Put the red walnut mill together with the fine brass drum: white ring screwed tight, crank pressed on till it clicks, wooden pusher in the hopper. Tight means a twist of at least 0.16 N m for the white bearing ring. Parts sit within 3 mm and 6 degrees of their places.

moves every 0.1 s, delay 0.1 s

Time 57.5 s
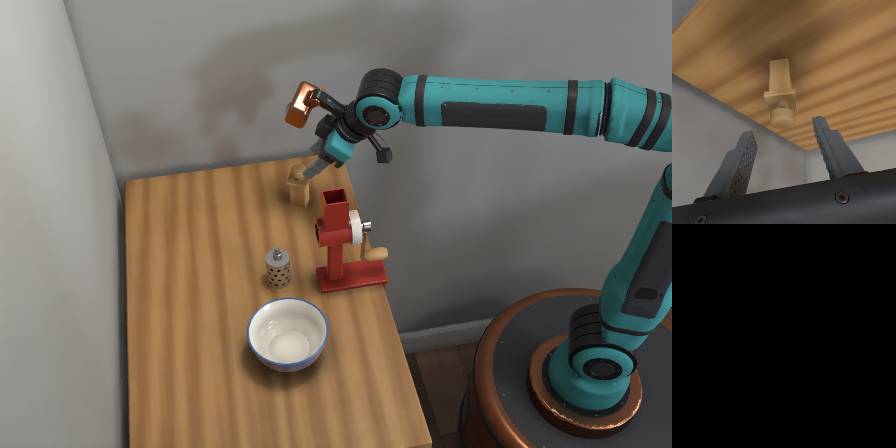C547 R487749523449584516477505403055

hold
hold
R501498500
hold
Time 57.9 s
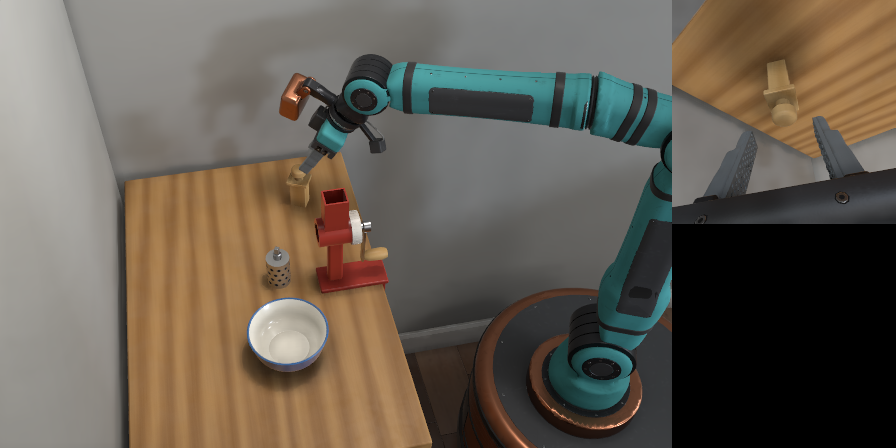C547 R487748524452587513474500403055

hold
R499503500
R496507501
R492515502499500500500
R488522503
R487526503
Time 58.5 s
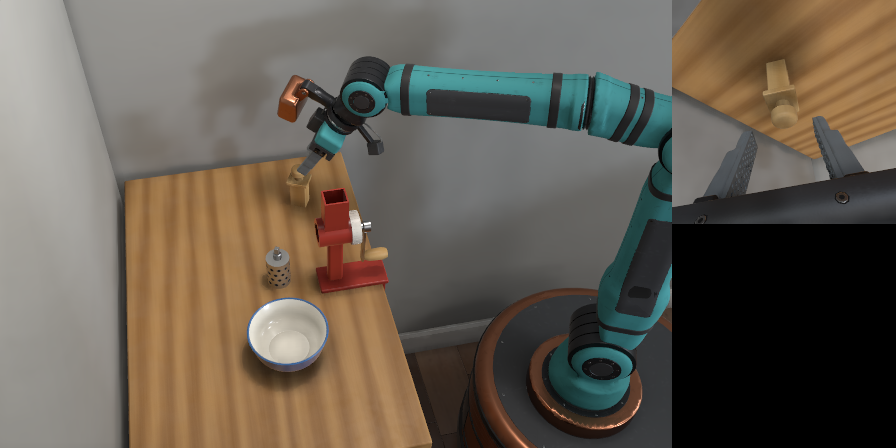C547 R486750524452587513474500403055

R487525503
R490520503
R493514502
hold
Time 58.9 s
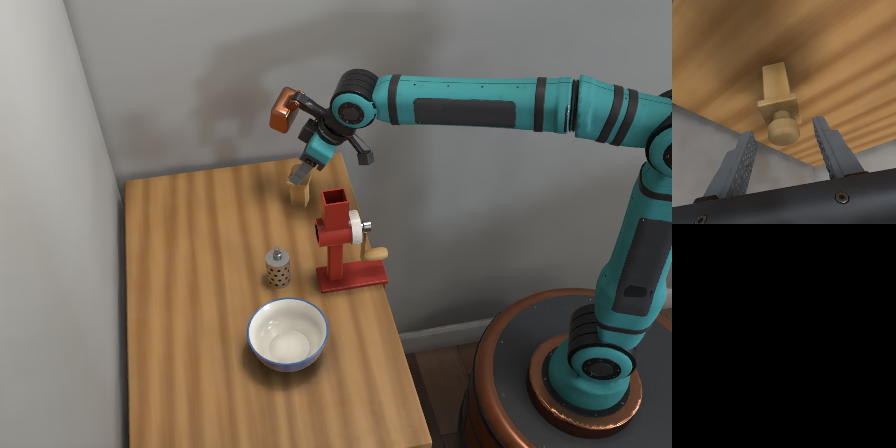C547 R481758525452587512474500403055

hold
hold
R501499500500500500464
hold
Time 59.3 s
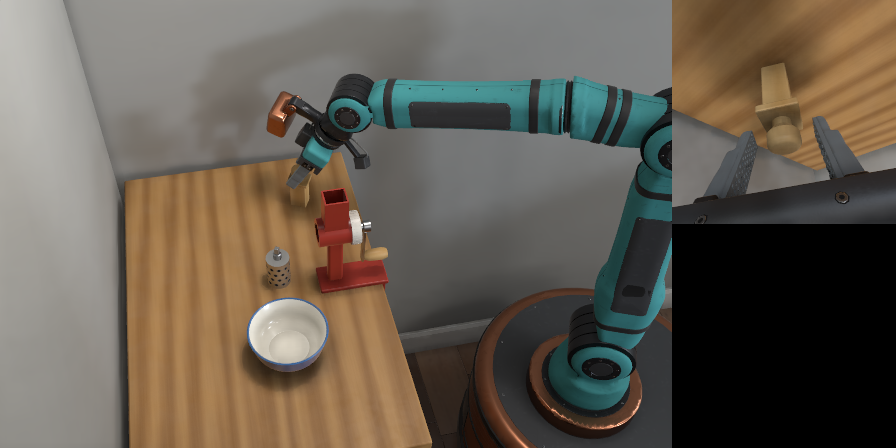C547 R480760525452587512474500403055

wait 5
R502498499
hold
hold
R502492499
R502485497
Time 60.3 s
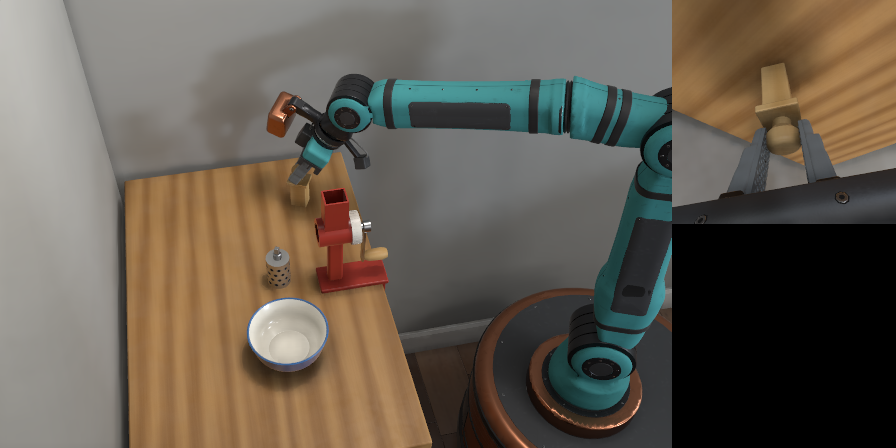C547 R480760525452587512474500403028

R504470491500498501500
R507456482500497501500
R511443470500494501500
R514434459499492500500
